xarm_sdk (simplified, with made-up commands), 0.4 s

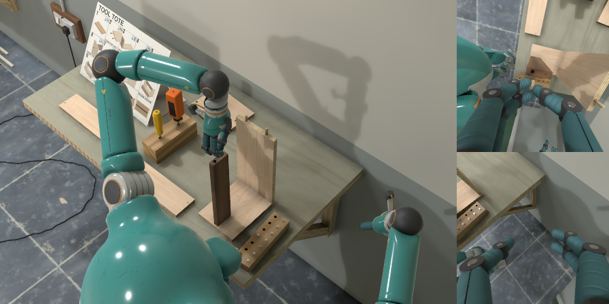R 586 -94 214, 22 49 -85, 91 -42 -1, 60, tips 0 -39 146, 12 38 147, -12 38 147. L 287 250 375, 0 0 -100, 90 44 0, 0, tips 0 7 145, 12 -10 147, -12 -6 146. Base. Camera -202 -713 1605, 31 58 -76, 86 -50 -3
right.set_servo_cartesian([585.8, -93.9, 214.3, -179.6, -32.2, 64.9])
right.set_gripper_position(404)
right.move_thumb(0.0, -39.0, 146.0)
right.move_index(11.5, 38.1, 146.7)
right.move_middle(-11.5, 38.0, 146.7)
left.set_servo_cartesian([286.6, 250.1, 375.4, -179.8, 0.2, 115.9])
left.set_gripper_position(0)
left.move_thumb(0.0, 7.2, 145.5)
left.move_index(11.5, -10.2, 147.0)
left.move_middle(-11.5, -5.8, 145.6)
base.move(0.0, 0.0, 0.0)

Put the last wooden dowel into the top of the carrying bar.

right.set_servo_cartesian([585.9, -93.8, 214.5, -179.6, -32.2, 65.0])
right.set_gripper_position(406)
right.move_thumb(0.0, -39.3, 146.0)
right.move_index(11.5, 38.2, 146.9)
right.move_middle(-11.5, 37.9, 147.0)
left.set_servo_cartesian([285.1, 251.7, 361.1, -180.0, -0.1, 116.2])
left.move_thumb(0.0, 3.5, 144.0)
left.move_index(11.5, -4.9, 145.0)
left.move_middle(-11.5, -6.2, 146.0)
base.move(0.0, 0.2, 0.0)
